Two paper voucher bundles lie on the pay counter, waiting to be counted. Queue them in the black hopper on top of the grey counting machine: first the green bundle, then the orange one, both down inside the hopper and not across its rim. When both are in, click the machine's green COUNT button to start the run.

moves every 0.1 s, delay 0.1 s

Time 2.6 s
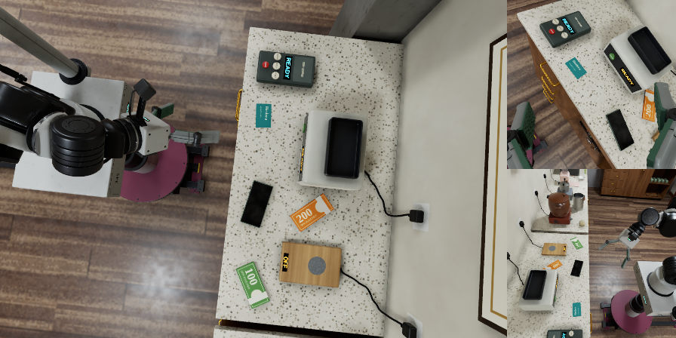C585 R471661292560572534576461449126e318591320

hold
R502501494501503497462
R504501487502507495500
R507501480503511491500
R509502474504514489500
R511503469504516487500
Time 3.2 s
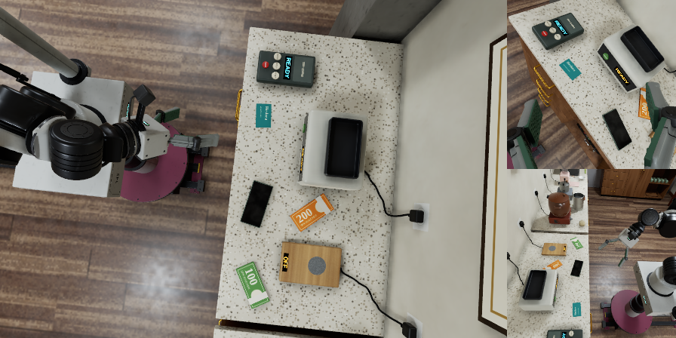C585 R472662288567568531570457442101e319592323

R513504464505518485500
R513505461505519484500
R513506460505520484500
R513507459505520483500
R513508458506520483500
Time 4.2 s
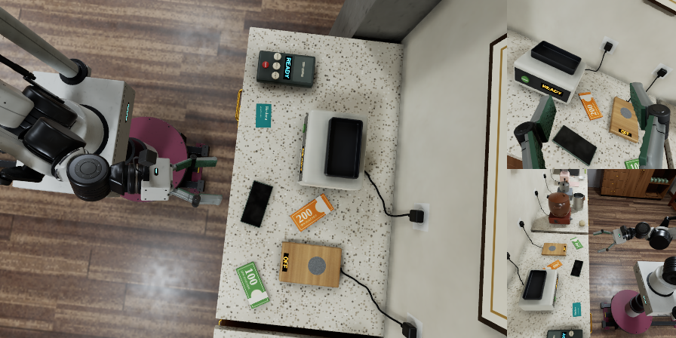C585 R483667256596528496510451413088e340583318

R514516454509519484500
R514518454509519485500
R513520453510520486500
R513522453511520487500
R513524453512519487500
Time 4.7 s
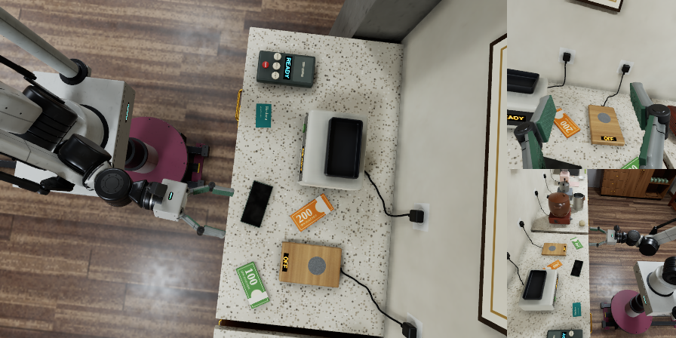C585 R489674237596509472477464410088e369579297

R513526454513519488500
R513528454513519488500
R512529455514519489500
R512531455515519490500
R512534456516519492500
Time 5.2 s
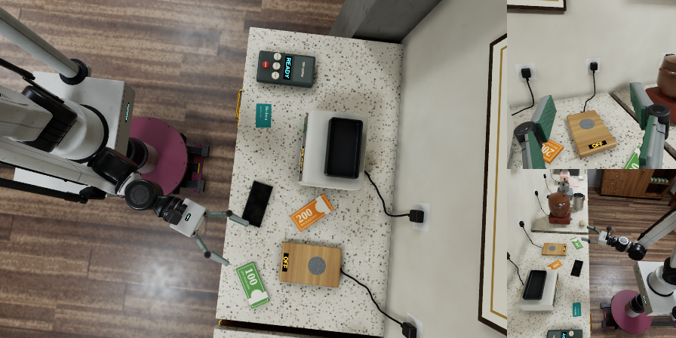C585 R494684219586500450450486414088e397586279

R512536457516520494500
R512539459516521498500
R511541461516521501500
R510541463516520505500
R510542465516519508500
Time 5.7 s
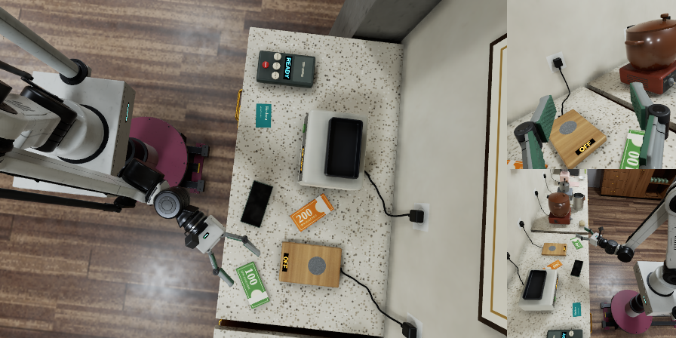C585 R498699202570508429428507431088e413594272

R509543467516518511500
R508543470517516513500
R508543472517514515500
R506543475518512516500
R506541478517510516500
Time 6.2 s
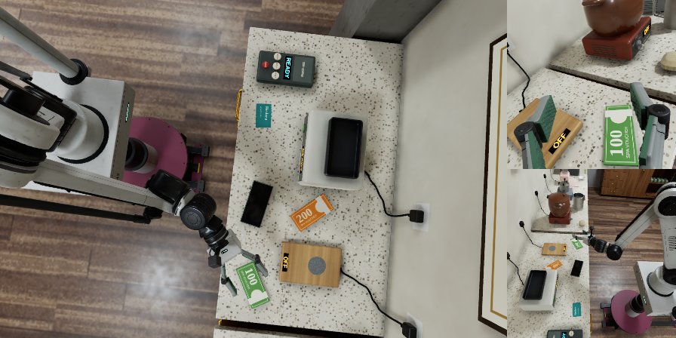C585 R502716189549534420413508451088e419598269

R505538481516508515500
R504532485514506512500
R503526488512504510500
R502517492508503506500
hold
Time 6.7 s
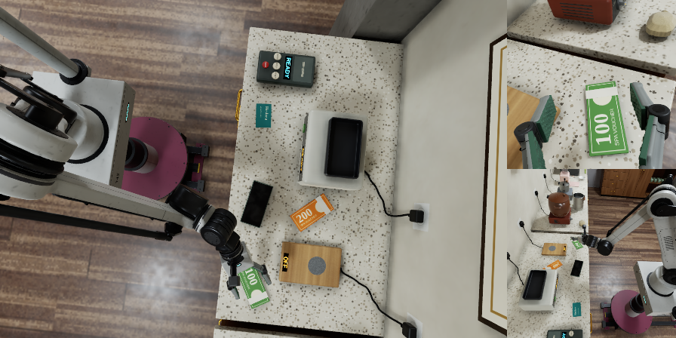C585 R503729182533557425408501460088e422602265

hold
hold
hold
R500508495
R500517491
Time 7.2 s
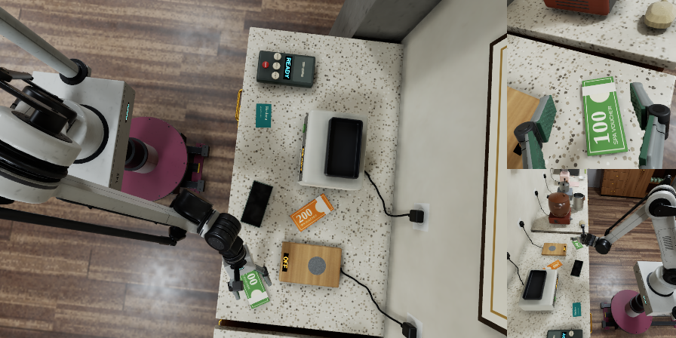C585 R504731181531559426408500461088e423602265

R500527488
R500534488
R500536491
R499537494
R499533497
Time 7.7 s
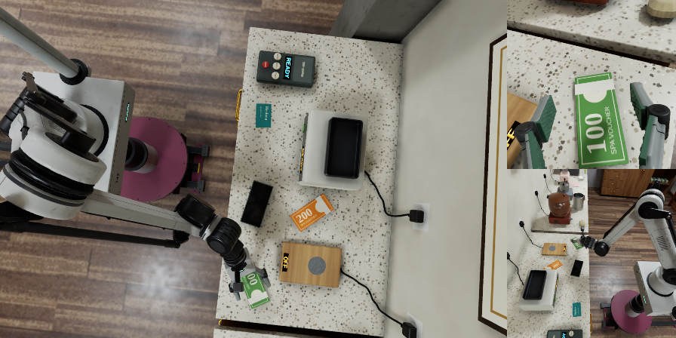C585 R504744177532559426408500461088e431611258

R499529499
R500523500
R500517500
hold
R500505500
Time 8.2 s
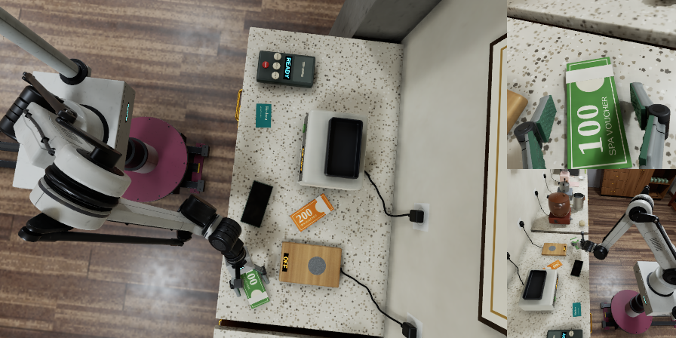C585 R504753177532559426408500461088e436618254

hold
hold
hold
hold
R500500500500500501460
R500500500500500501460
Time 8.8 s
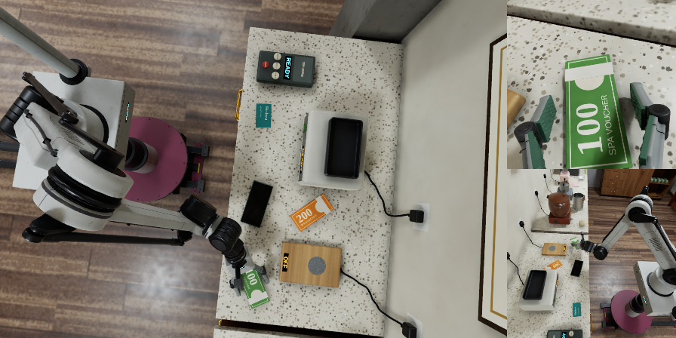C585 R503753177531559426408500461086e436618254

R500500500500500500460
R500500500500500500460
R500500500500500500460
R500500500500500500490
R500495500500500500490
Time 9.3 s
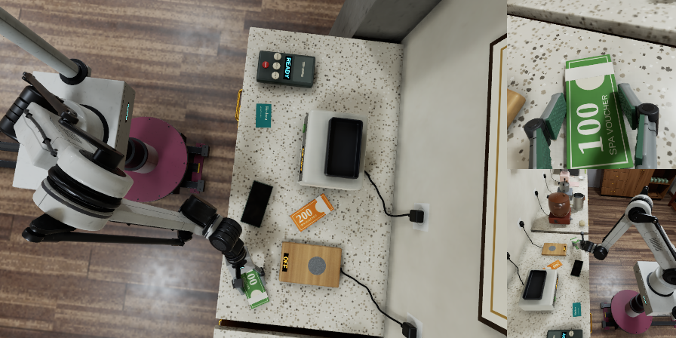C585 R503753177531559426408500461063e436618254

R500487500500500500490
R500474500
R500462500
R503454505498499498500
R509451512494497496500
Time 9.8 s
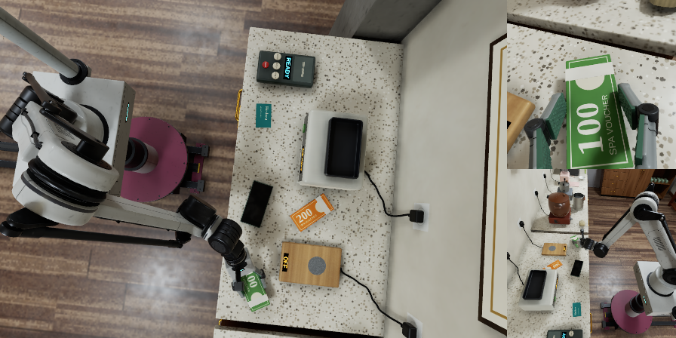C585 R504743177531559426408500461063e430610258

R515454519489494492500
R518461522485492489500
R519467523483490486500
R519471523482489485500
R519473524483487484500
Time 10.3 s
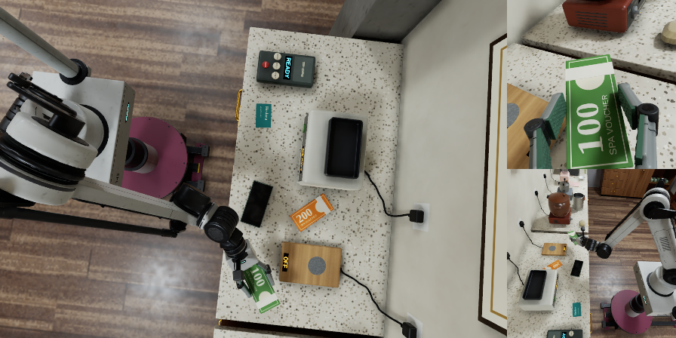C585 R510727185546540421413505452063e428606264

R519473524484485485500
R519473525485483486500
R519473526485481488500
R520473528486480490500
R521474529486479492500
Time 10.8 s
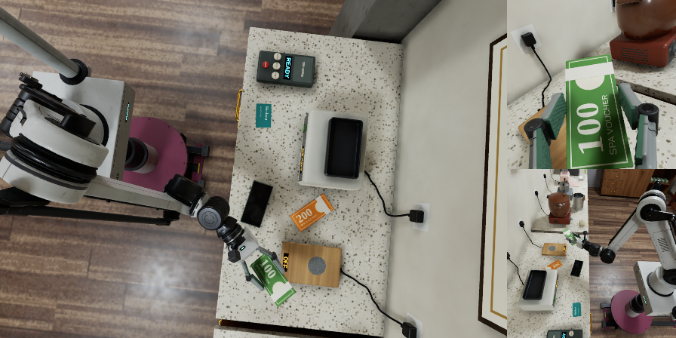C585 R518716195568513428427507432063e431608264

R522476530487478495500
R522478531487477498500
R522480532487477501500
R522482532487477504500
R523485533487477505500
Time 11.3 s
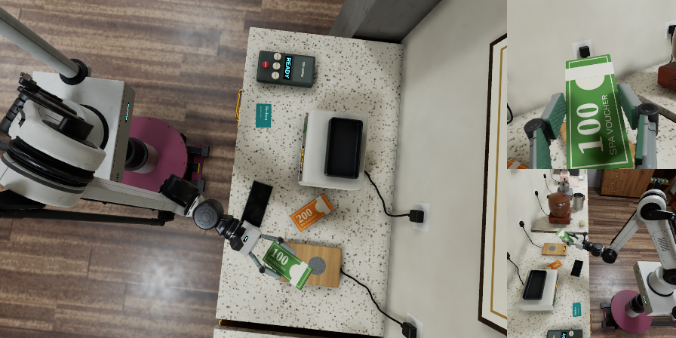C585 R527707207587500451451495413063e429607263

R523488533487477507500
R523490534488476507500
R523492534489476508500
R523494534490477508500
R523496534490477509500
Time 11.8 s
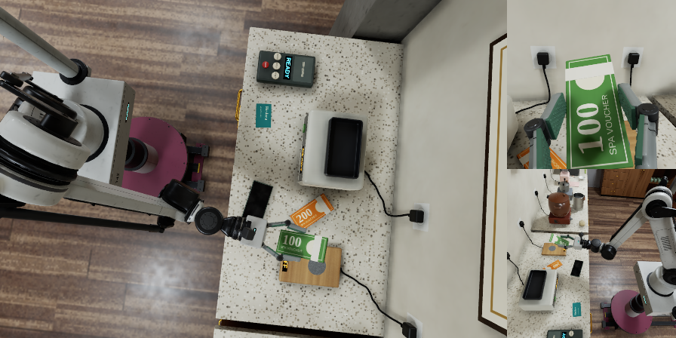C585 R536703221598504480481476405063e424603264

R523497534491477509500
R522498534491477510500
R522499533492477511500
R522501533493477511500
R522501532494477511500
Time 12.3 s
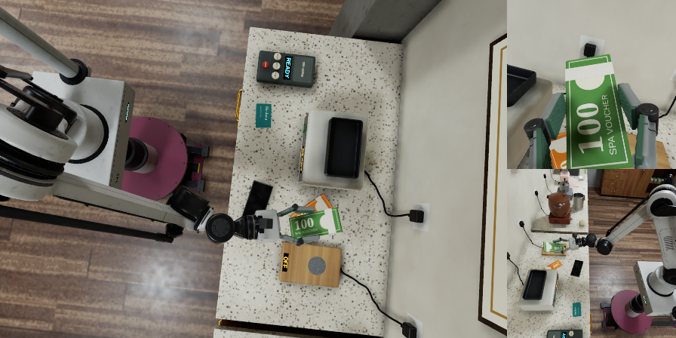C585 R546703234598517510515465408063e422601266

R521502532494477511500
R520502531495477512500
R519503531495477512500
R519503531496477513500
R519504530497477513500
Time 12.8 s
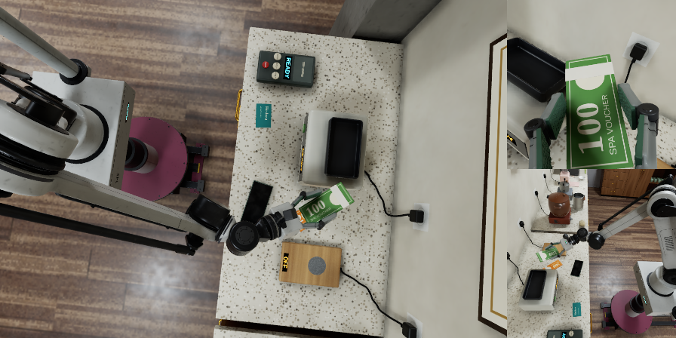C585 R554704247586534537549464421063e423601267

R518504530497477513500
R518505529498477513500
R517504529498477513500
R517504529499477513500
R517505528499477513500
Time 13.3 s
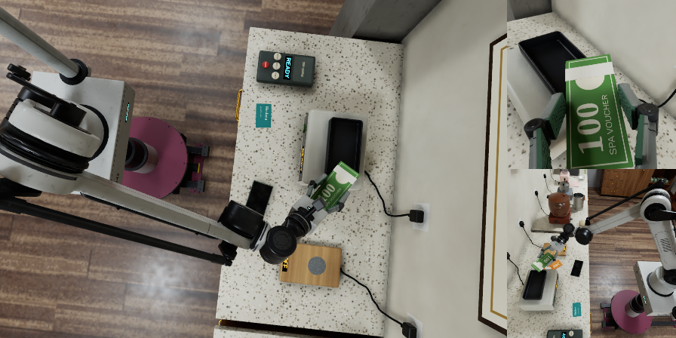C585 R561706259563550560577473442063e430607267

R517505528500477513500
R517505528500477513500
R516505527500477513500
R515504527501478512500
R514504525501480511500
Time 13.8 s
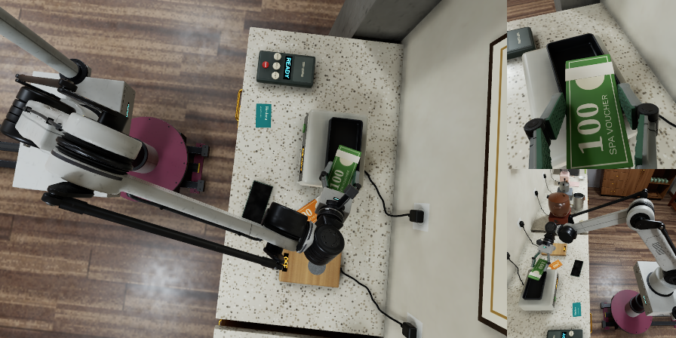C585 R568708270531558575595489469063e444619267

R511503520502484509500
R507502512501490506500
hold
hold
hold
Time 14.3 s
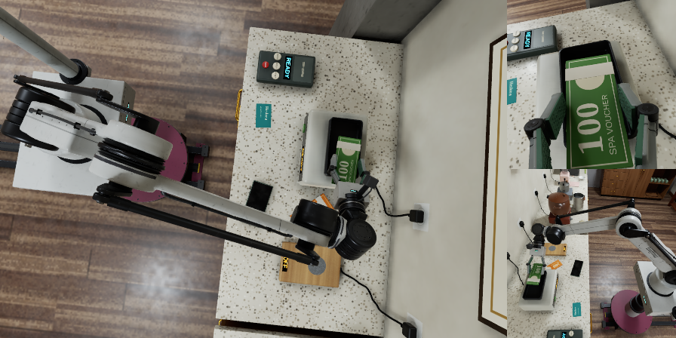C585 R571708275515559579599497483063e451627268

hold
R502500504501497502500
R504501507501494503500
R504501507501494503500
hold
hold
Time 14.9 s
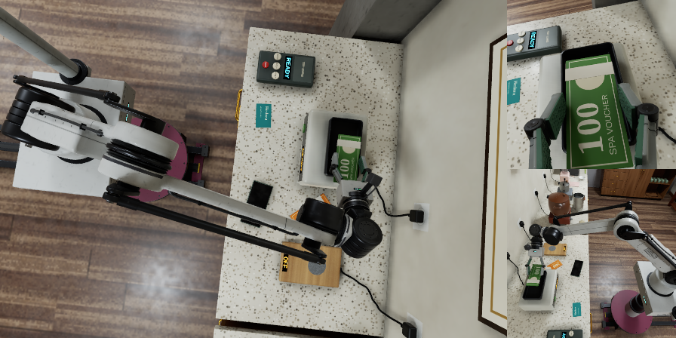C585 R572709277510559580599500488063e454631268

hold
hold
R501502509498500500500
R501504517495500501500
R502508525493500501500
R502511527492500501500
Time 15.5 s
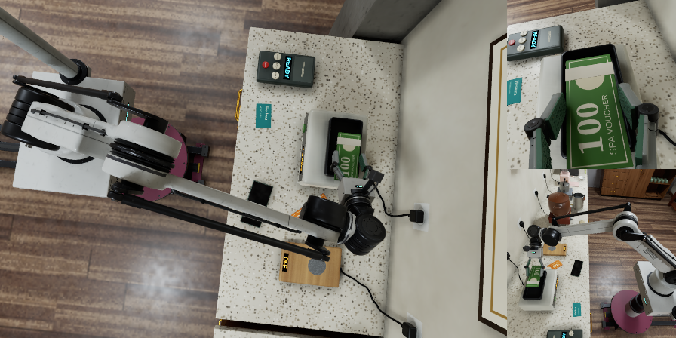C585 R572710280508561579599500489063e454630270

R502516521493500500500
R501520514494500500500
R501520507496500500500
R500519503
R500516501
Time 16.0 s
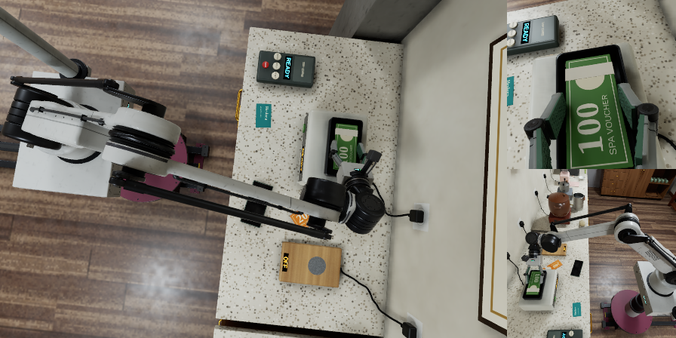C585 R573716287508567573599500489063e455630274

R500512500
R500507500
R500504500
hold
hold
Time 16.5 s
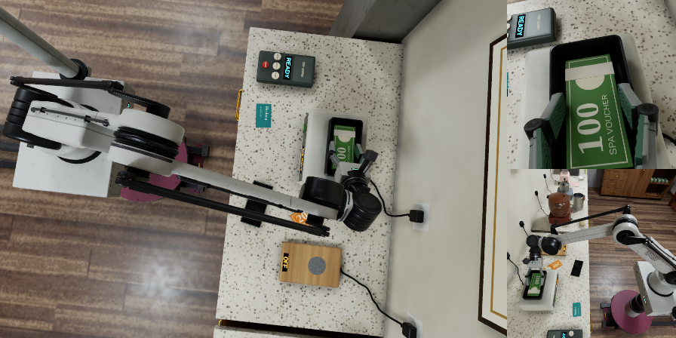C585 R573720287508568573599500489063e456631274

hold
hold
R500500500500500500514
R500500500500500500504
hold
hold
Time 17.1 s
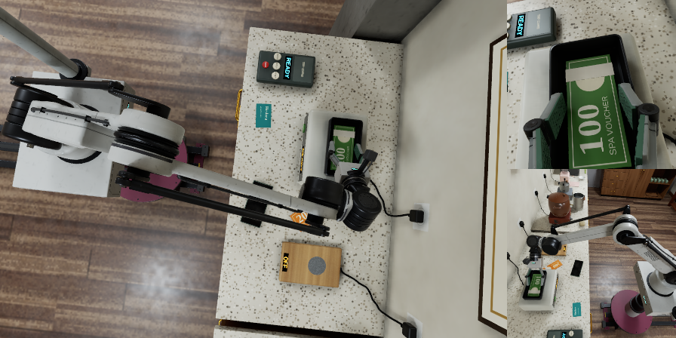C585 R573720287508568573599500489066e456631274

hold
hold
R500496500
R500492500
R500485500
R499478498
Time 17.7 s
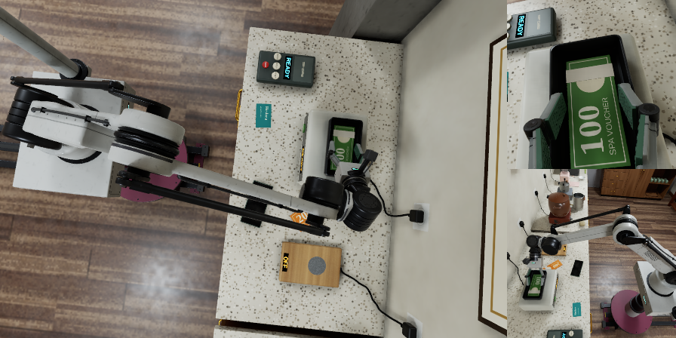C585 R573719287508568573599500489066e455630274

R496476491500502500500
R492478481500505500500
R487483469501511500500
R483488460502517500500
R480493454503521499500
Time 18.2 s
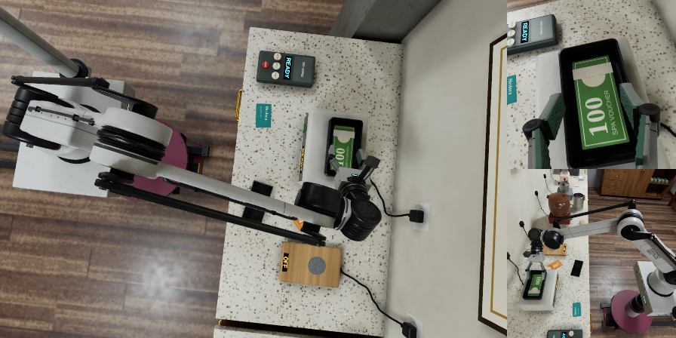C585 R569711279515567572598500479068e449623272

R478498450503523499500
R478504448503524499500
R478510447503524499500
R478517447503524498500
R478523448503524498500
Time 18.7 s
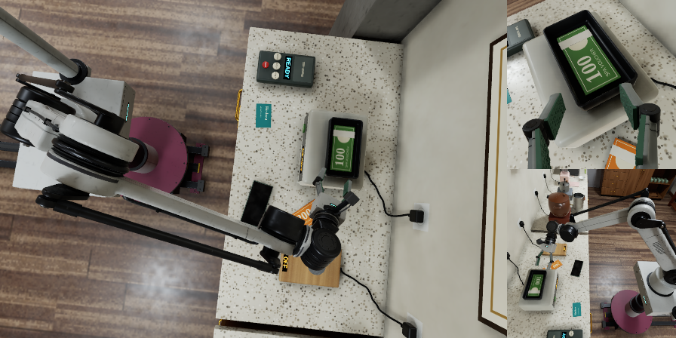C585 R561713258539564566586500449068e438614265

R479529450502524498500
R480535453502524498500
R482539457502523498500
R484540462502521498500
R487537470501517498500
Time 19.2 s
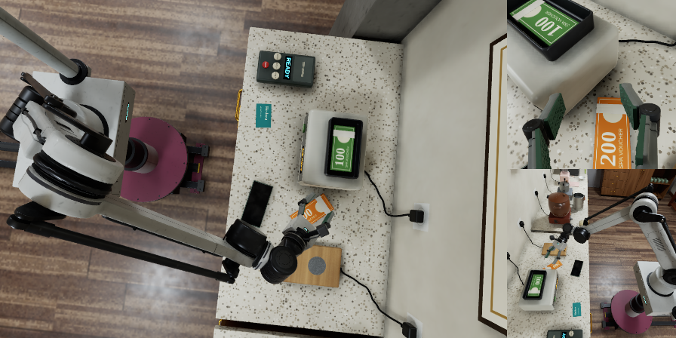C585 R553726240561560553565500424068e434614258

R490531477501514499500
R494520486
R497511492
R499504497500502500500
hold
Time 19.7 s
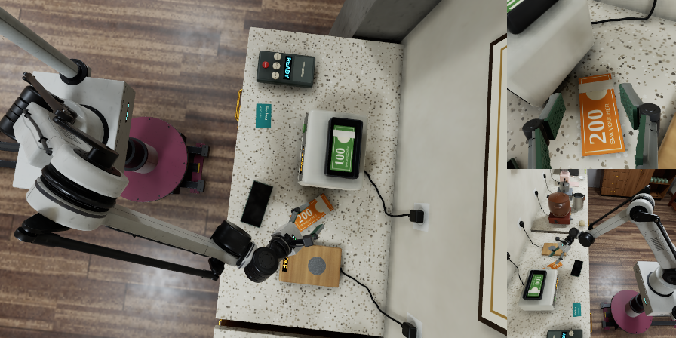C585 R550735234567558545556500417068e435617254

hold
hold
R505509503500500500520
R510519505
R512529506
R511535505
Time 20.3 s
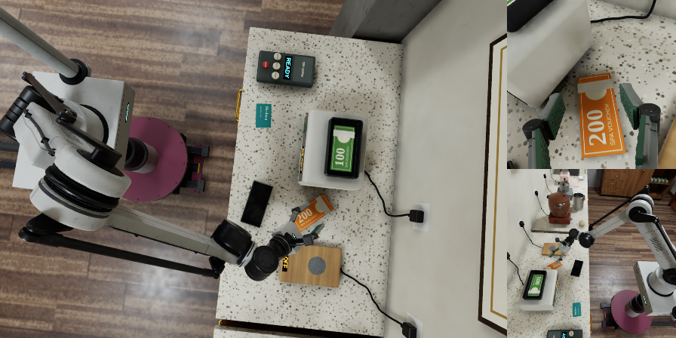C585 R552738235568558545555500417068e438620254

R507535503
R503533502499500500500
R501526501
R500519501
R500512500
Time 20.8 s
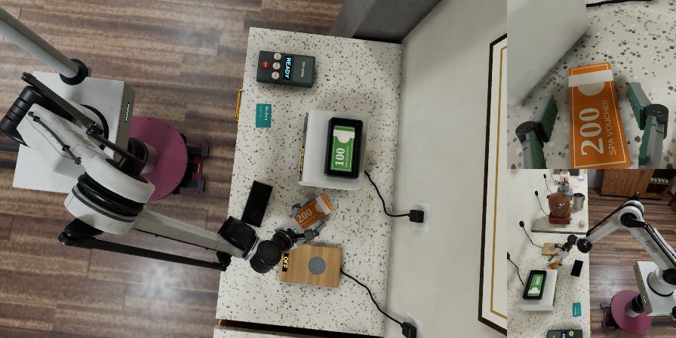C585 R554750236568558545555500417088e443628251

hold
hold
R500501500
hold
hold
R500500500500500500460
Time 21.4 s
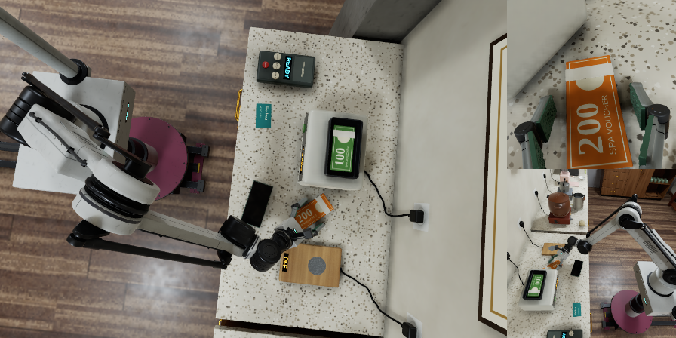C585 R554753236568558545555500417088e444629251

R500500500500500500460
R500500500500500500460
R500500500500500500460
R500500500500500500460
R500500500500500500490
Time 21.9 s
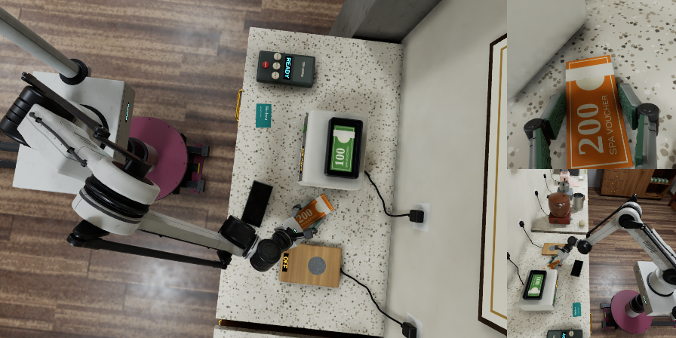C585 R554753236568558545555500417064e444629251

R500500500500500500490
R500500500500500500490
R500496500
R500489500
R499478499
R499467498500499500500
